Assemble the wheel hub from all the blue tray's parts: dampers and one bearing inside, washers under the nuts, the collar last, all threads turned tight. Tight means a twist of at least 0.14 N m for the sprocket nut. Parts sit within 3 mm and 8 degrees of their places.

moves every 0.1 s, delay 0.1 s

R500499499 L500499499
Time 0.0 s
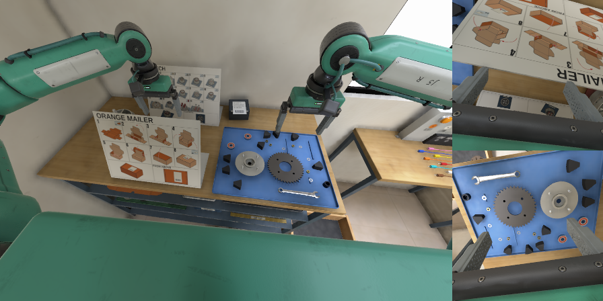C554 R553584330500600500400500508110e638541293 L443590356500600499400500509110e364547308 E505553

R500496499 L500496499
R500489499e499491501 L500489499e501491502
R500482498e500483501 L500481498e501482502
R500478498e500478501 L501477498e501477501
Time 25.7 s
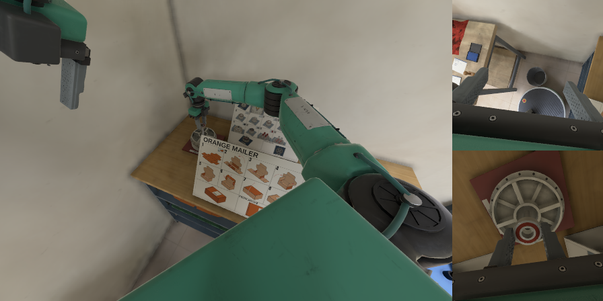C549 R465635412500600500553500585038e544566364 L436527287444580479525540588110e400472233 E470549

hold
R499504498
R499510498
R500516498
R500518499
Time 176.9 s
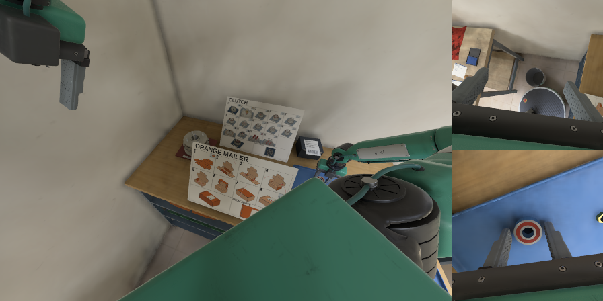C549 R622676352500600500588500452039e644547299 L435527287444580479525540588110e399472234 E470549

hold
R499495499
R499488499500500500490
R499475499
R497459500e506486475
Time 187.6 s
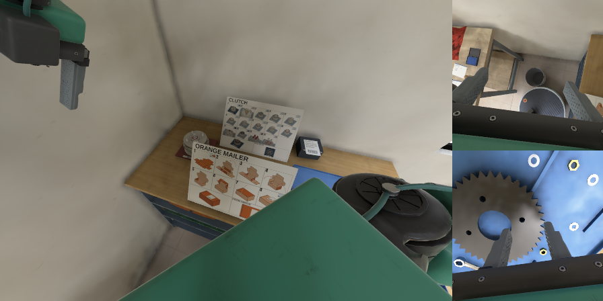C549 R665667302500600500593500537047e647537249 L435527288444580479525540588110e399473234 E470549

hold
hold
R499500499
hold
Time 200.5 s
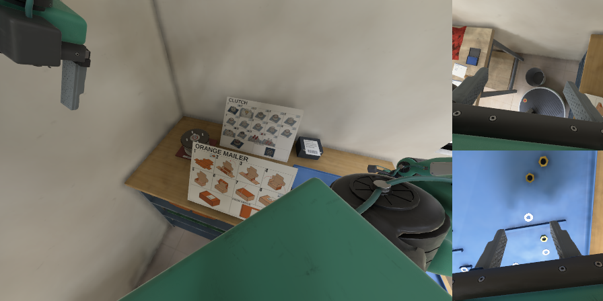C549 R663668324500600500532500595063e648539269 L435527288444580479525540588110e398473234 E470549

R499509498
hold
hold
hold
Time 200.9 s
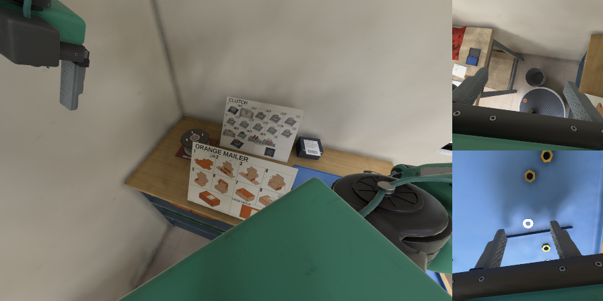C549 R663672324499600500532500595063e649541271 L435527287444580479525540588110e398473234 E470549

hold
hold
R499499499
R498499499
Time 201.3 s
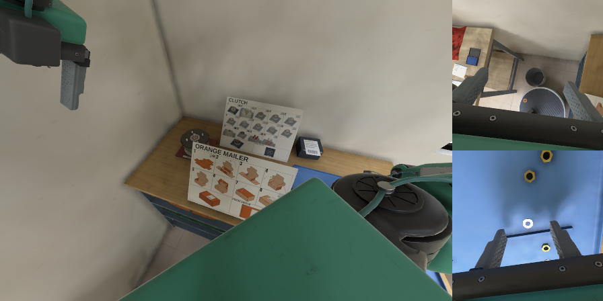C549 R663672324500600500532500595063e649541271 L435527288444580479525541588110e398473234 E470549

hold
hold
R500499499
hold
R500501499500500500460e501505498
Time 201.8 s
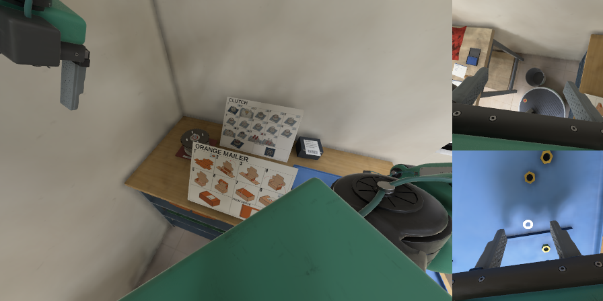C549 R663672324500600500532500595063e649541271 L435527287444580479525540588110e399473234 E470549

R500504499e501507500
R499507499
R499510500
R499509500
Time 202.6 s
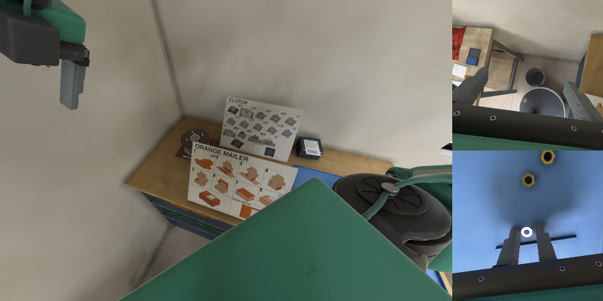C549 R663678324500600500532500595023e649545274 L435527287444580479525540588110e399472234 E470549

hold
hold
R500499498500500499487
hold
hold
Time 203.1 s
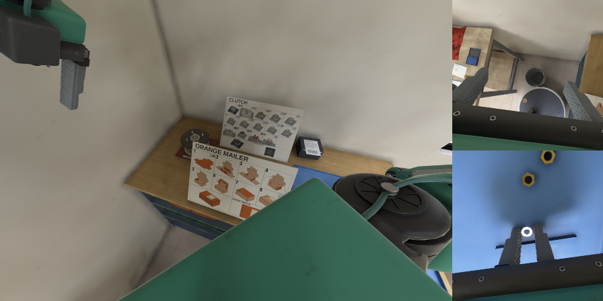C549 R663678324500600500532500595014e649544274 L435527287444580479525541588110e399472234 E470549

hold
R499496499
R499491499500500500495
R499478499
R498462500
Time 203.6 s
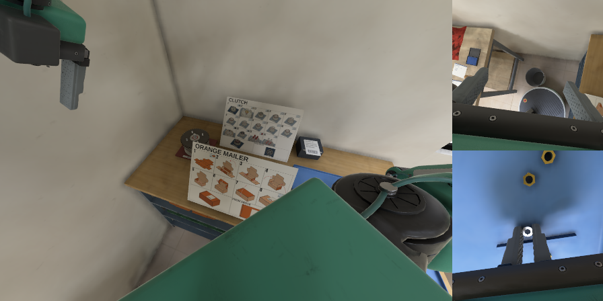C549 R663675324500600500532500595014e649541272 L435527287444580479525541588110e398472234 E470549

R491449502e496474474
R482443506
R469446513
R456457520
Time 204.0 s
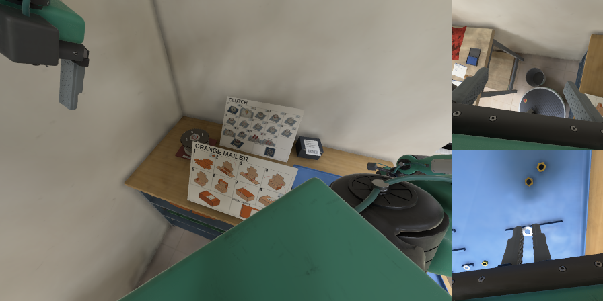C549 R658654327501600500532500595014e646528264 L435527287444580479525541588110e398472234 E470549

R446472525500500501500e496488509
R441486527e499498519
R439495527e501505527
R437498527e501509533
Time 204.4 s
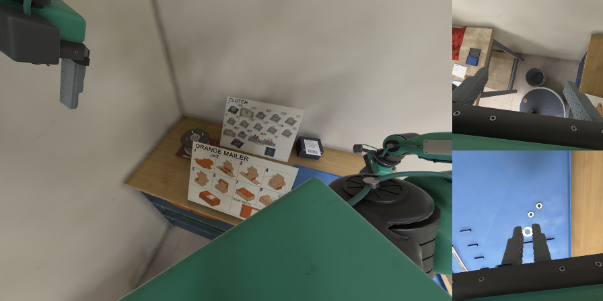C549 R635643337500600500532500595014e645525271 L435527288444580479525541588110e399472234 E470549

R437499527e502516533
R438499526
R438499527
R438499527
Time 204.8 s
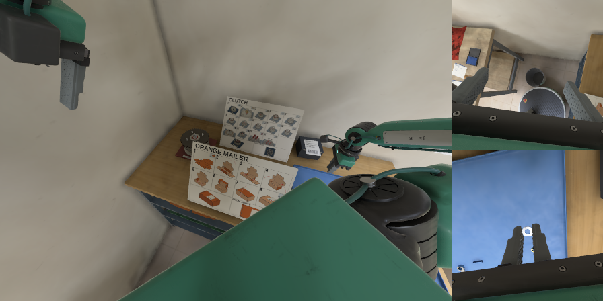C549 R611643347500600500532500595014e645531282 L435527287444580479525541588110e399472234 E470549

R438500527
R438500527
R439499526
R438499527
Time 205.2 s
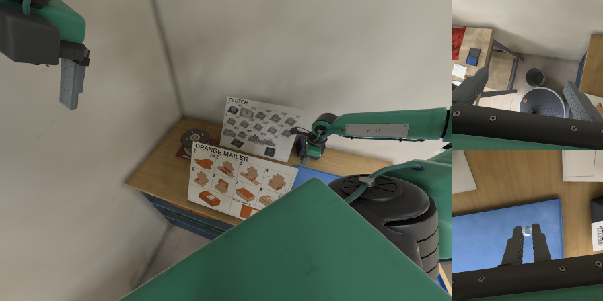C549 R585643359500600499532501595014e643544301 L435527287444580479525540588110e399472234 E470549

R438499527
R439499526
R438499527
R438499527e459535546
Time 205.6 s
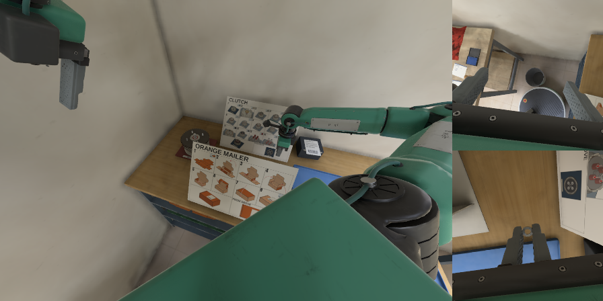C549 R559643371500600499532501595014e633561321 L435527287444580479525540588110e399472233 E470549

R439499526e455527544
R439498526e451525541
R439499526
R439499526
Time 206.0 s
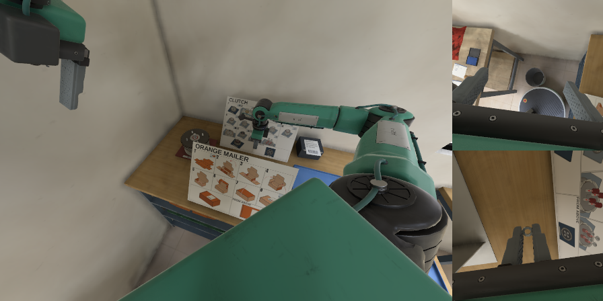C549 R533643383500600499532501595014e614575340 L435527287444580479525540588110e399472233 E470549

R439499526
R438499527
R439499527502500500500
R439498526
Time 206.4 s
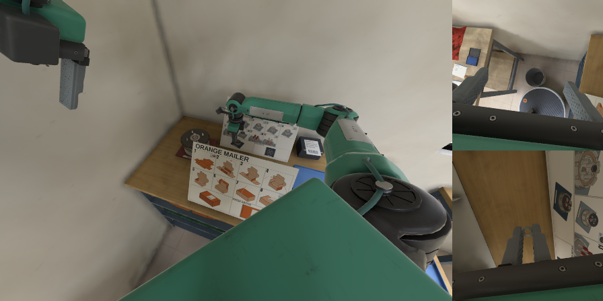C549 R506643395500600499532501595014e589583353 L435527287444580479525540588110e400472233 E470549

R439498527
R439499527
R442501526
R447505523
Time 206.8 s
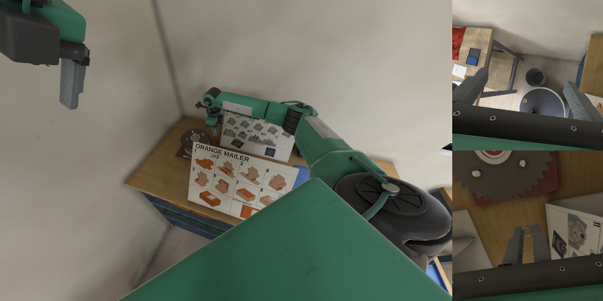C549 R480643406500600499532501595014e561585360 L435527287444580479525540588110e400472233 E470549

R462511517
R481515509
R497514502
hold
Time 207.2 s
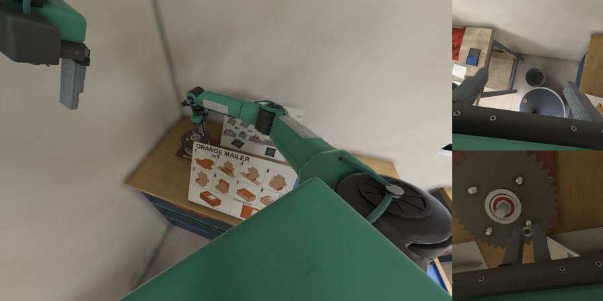C549 R464648414500600500532500595014e540585360 L436527287444580479525540588110e401472233 E470549

hold
R501499500
hold
hold
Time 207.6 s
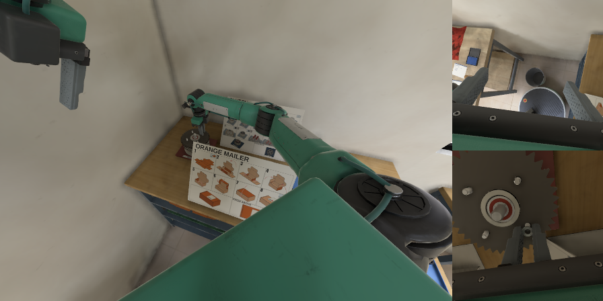C549 R464650414500600500532500595014e539586359 L436527287444580479525540588110e400472233 E470549

Re496494501
Re496486504
Re496481505
Re496482504
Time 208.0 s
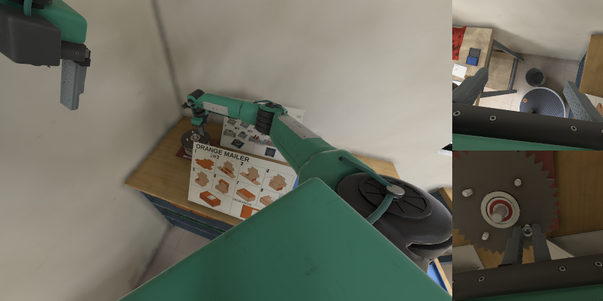C549 R464650414500600500532500595014e540583360 L436527287444580479525540588110e400472233 E470549

Re493482504
Re493481503
Re491481503
Re493486501
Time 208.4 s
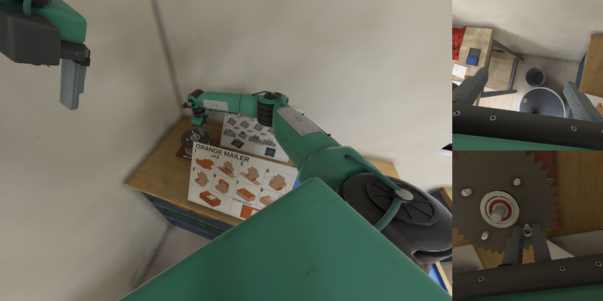C549 R464650414500600500532500595014e539572362 L436527287444580479525540588110e400472233 E470549

hold
hold
hold
R500501498
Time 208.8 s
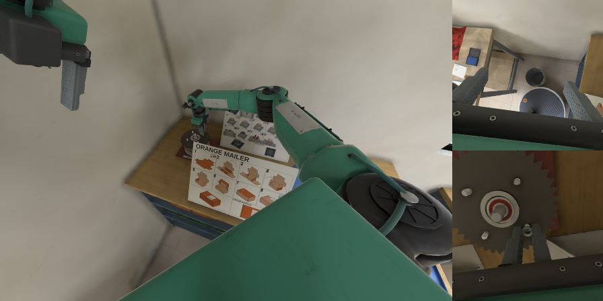C549 R464650414500600500532500595014e538571362 L436527287444580479525540588110e400472233 E470549

R499503498
R499505498
R500506498
R500507498
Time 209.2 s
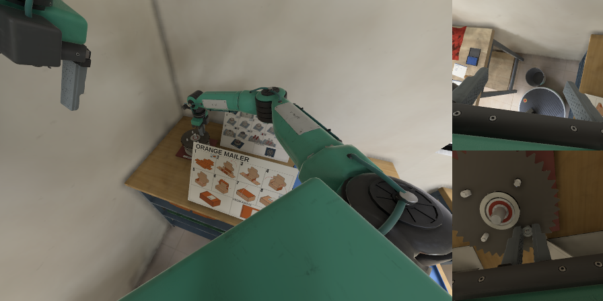C549 R463651414500600500532500595014e538571362 L436527287444580479525540588110e400472233 E470549

R501509498
hold
hold
hold
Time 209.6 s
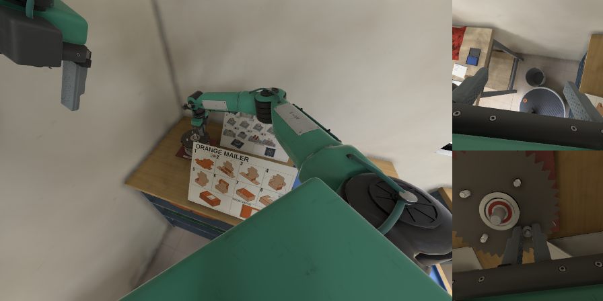C549 R463652415500600501532500595014e537572363 L435527287444580479525540588110e400472234 E470549

hold
R500504498
R500500498
R500496498
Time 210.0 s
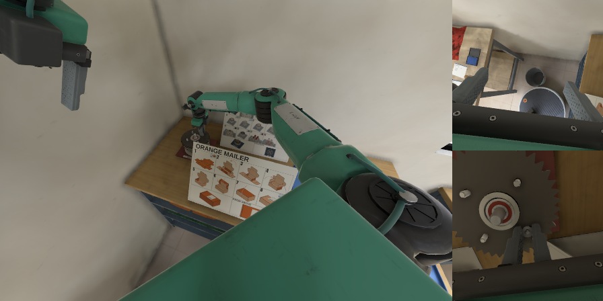C549 R463652415500600500532500595014e537572363 L435527287444580479525540588110e400472234 E470549

R500492498
R501492498
hold
hold
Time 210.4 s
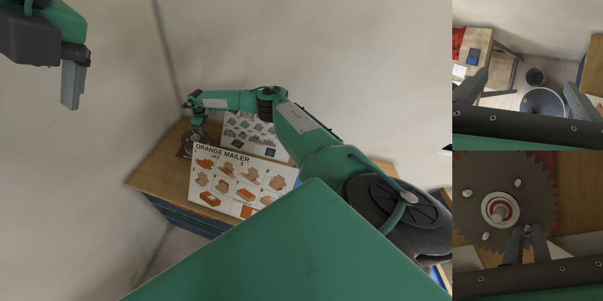C549 R464650414500600500532500595014e539571362 L436527287444580479525540588110e400472233 E470549

hold
R500502499
R500504499
R500505499
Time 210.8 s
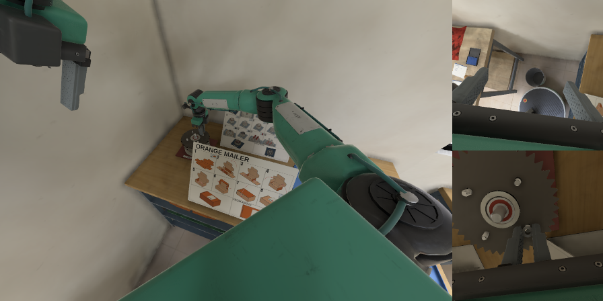C549 R464651414500600500532500595014e538571362 L436527287444580479525540588110e400472233 E470549

R500505499
R500506498
R501507498
R501508499
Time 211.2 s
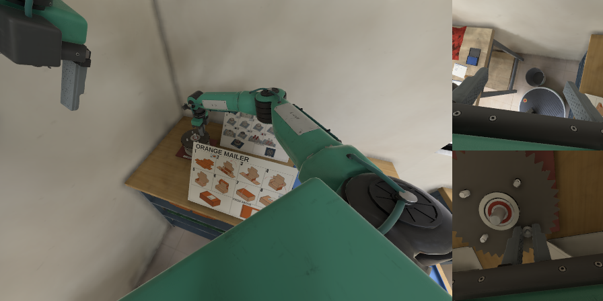C549 R463652415500600500532500595014e537572363 L436527287444580479525540588110e400472234 E470549

hold
hold
R501503499
R501499499
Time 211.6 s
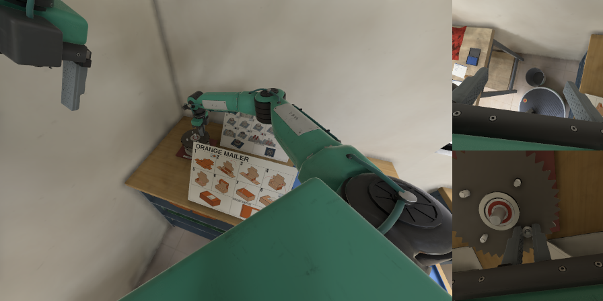C549 R463652415500600500532500595014e537572363 L435527287444580479525540588110e400472234 E470549

R501495499
R500492499
R500492498
hold
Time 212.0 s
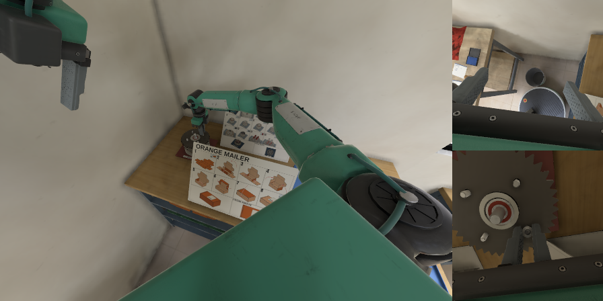C549 R463650414500600500532500595014e538571362 L436527287444580479525541588110e400472233 E470549

hold
hold
R500492499
R503483497
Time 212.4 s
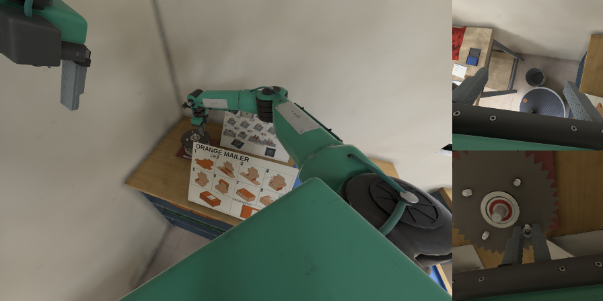C549 R464650414500600500532500595014e538571362 L436527287444580479525540588110e400472233 E470549

R516477491
R532479483
R548487477
R558495473499500500500
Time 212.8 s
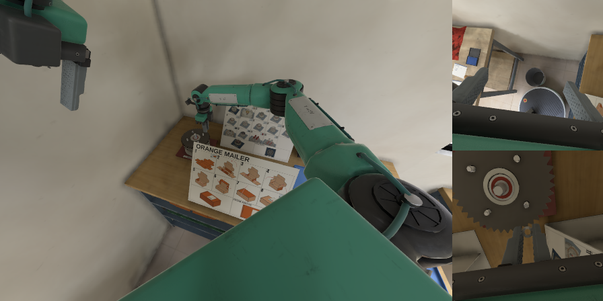C549 R473641410500600501532499595014e549566364 L436527287444580479525540588110e401472233 E470549

R561499471e562492493
R560499471
R559499470
R560500470
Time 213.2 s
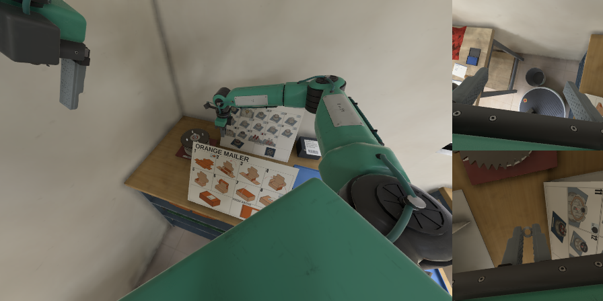C549 R498641398500600501532499595014e577562361 L435527287444580479525541588110e400472233 E470549

R560500471
R561500471
R560499470
R560499470
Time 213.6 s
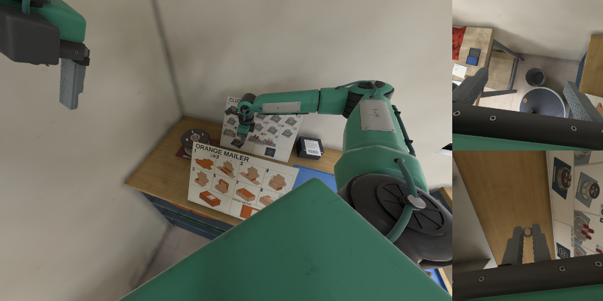C549 R524641387500600501532499595014e602561350 L435527287444580479525541588110e400472233 E470549

R559499471
R559500471
R559500471
R559500471499500500500
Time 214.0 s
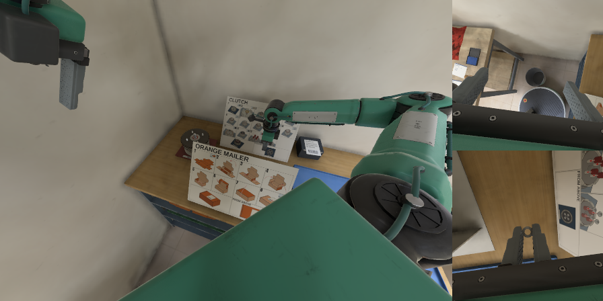C549 R549641375500600501532499595014e624560332 L435527287444580479525541588110e399472233 E470549

R560500471
R559501471
R559501471e528497442 Le501500502
R558502472e523499441
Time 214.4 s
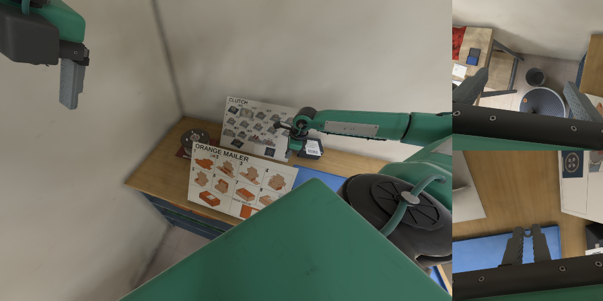C549 R578642362500600500532500595014e643557302 L435527287444580479525541588110e399472233 E470549

R559502472e518498442
R560503471e514494442
R559503472e510493444
R558503472e506492448
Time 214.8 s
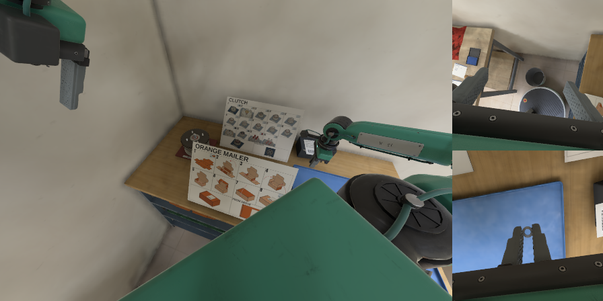C549 R601643352499600500532500595014e649556282 L435527287444580479525540588110e399472234 E470549

R559504472e502494453
R559504472e500493456
R560504472e498494461
R559505472e497494464
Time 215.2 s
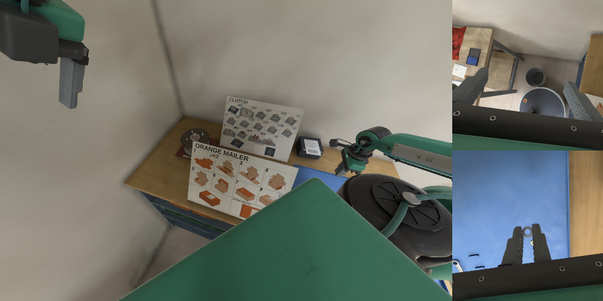C549 R626645341500600500532500595014e650553261 L435526287444580479525541588110e399473234 E470549

R559509471e496500470
R557513472e497502476
R551525475e498508487 Le500499502
R544538479e500513497
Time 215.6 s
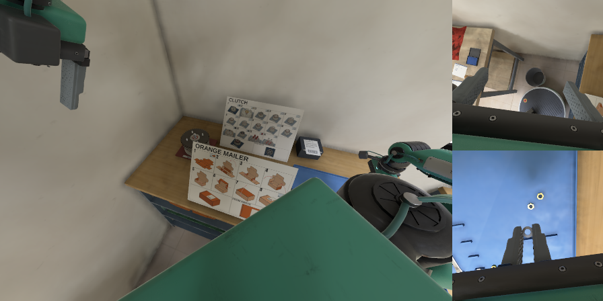C549 R651651330499600500532500595014e649554247 L435527288444580479525540588110e399473234 E470549

R530547486e501522507 Le501504501
R517547492e502521513
R507538496e501519512
R501522498 Le501498501
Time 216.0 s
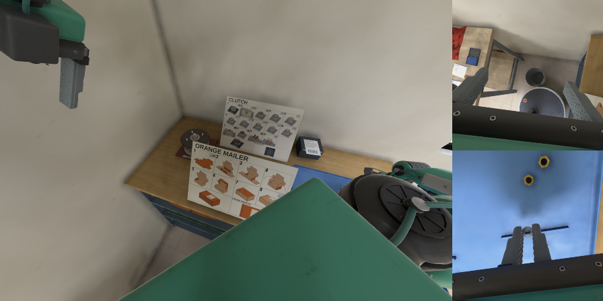C549 R663672324500600500532500595014e649563249 L435527288444580479525541588110e398473234 E470549

R499509498
hold
hold
hold
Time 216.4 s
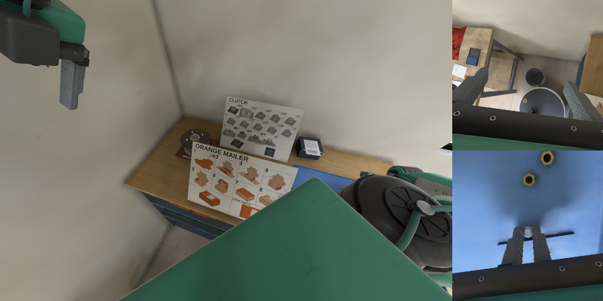C549 R663675324500600500532500595014e649564250 L435527288444580479525540588110e398473234 E470549

R500500499
R499502499
R499503499
R499504499
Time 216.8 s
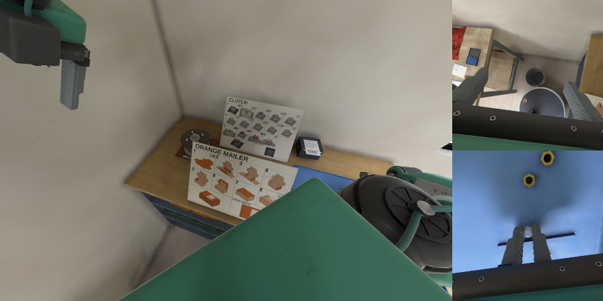C549 R663676324500600500532500595014e649565250 L435527288444580479525541588110e398473234 E470549

R499504498
R500502499
R500500499
hold
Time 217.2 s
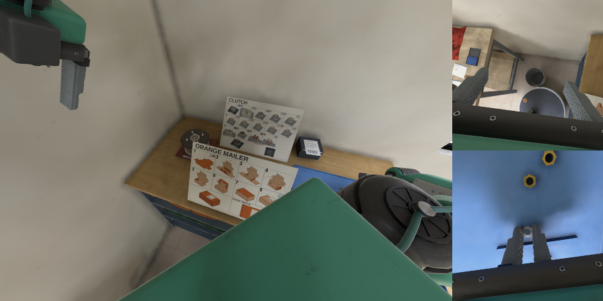C549 R663677324500600500532500595014e649565251 L435527288444580479525540588110e399473234 E470549

hold
R499499499500500500514
hold
hold
hold
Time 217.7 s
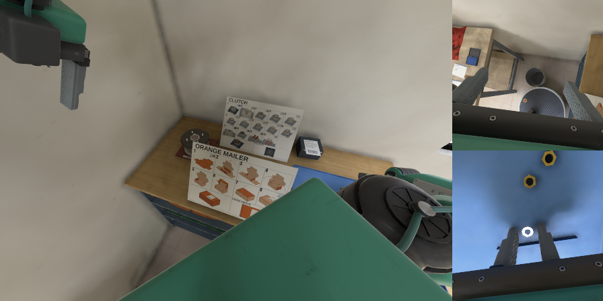C549 R663677324500600500532500595028e649565251 L435527288444580479525541588110e398473234 E470549

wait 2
R500497499
R500493499
R500487498
R500481498
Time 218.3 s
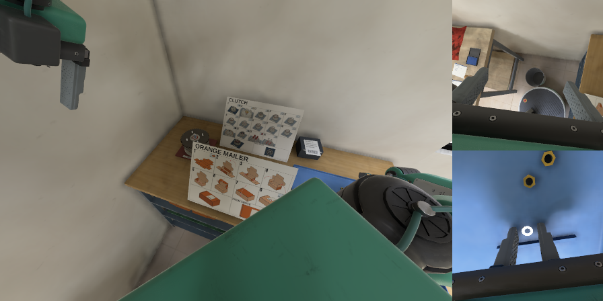C549 R663675324500600500532500595028e649564250 L435527288444580479525541588110e398473234 E470549

R500484498
R500496499
R500504499
hold
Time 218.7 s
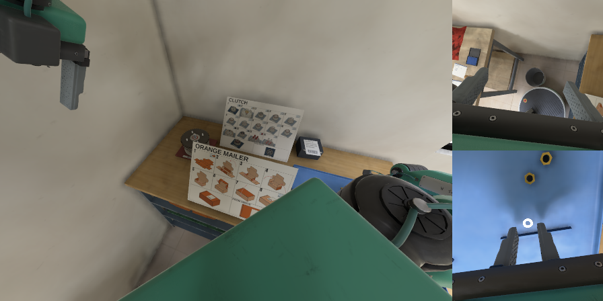C549 R663671324500600500532500595028e649562250 L435527288444580479525540588110e399473234 E470549

hold
R499499499
hold
hold
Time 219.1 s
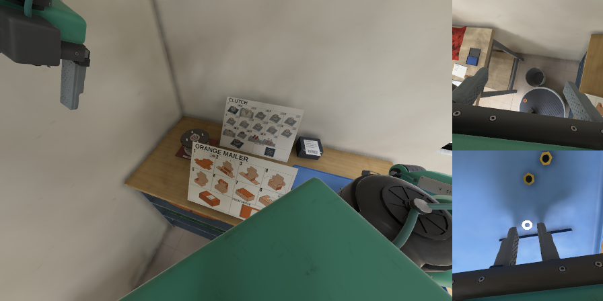C549 R663672324500600500532500595028e649562250 L435527288444580479525541588110e398473234 E470549

R500502498500500500495
R500506498
R500509498
R499510499
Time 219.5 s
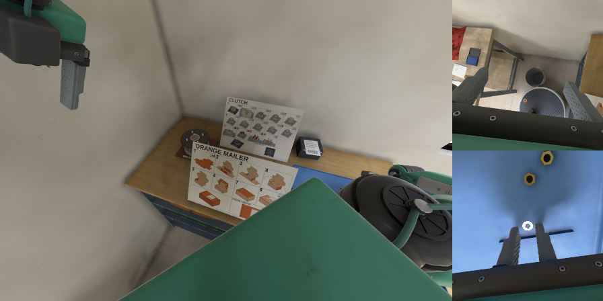C549 R663674324500600500532500595023e649563251 L435527288444580479525540588110e399473234 E470549

R499509499
R500506499
Re499505498
hold
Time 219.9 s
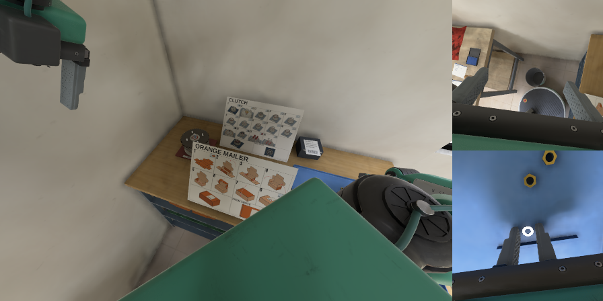C549 R663677324500600500532500595023e650565252 L435527288444580479525540588110e399472234 E470549

hold
hold
R500502499500500500487
hold
